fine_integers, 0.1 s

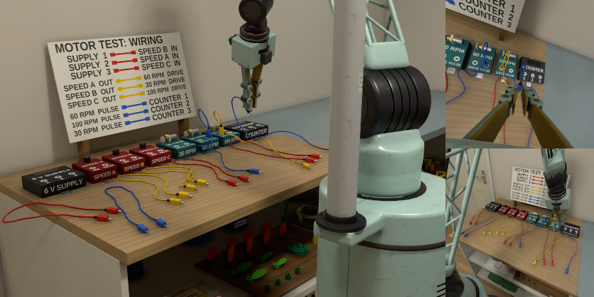R 671 -296 150, 31 -26 -91, 1 -96 27, 12. Camera -522 988 489, 69 -67 -27, -70 -71 -2
67069,-29583,15023,28339,763,4558,1166

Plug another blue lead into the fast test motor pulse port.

70536,-28762,14164,28948,555,6936,0
